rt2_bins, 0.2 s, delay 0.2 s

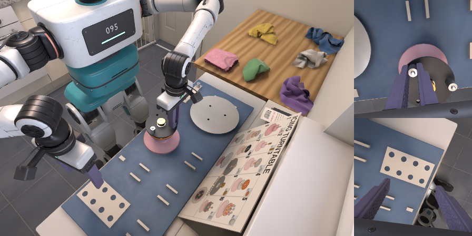R 404 -349 186, 0 0 -100, -97 -26 0, 90. L 443 -13 134, 0 0 -100, 6 -100 0, 16. Base. Camera 735 -376 746, -38 49 -78, 76 65 4

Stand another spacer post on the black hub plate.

0 128 128 128 128 128 128 76 128 128 128 128 128 128 196 128 128 128
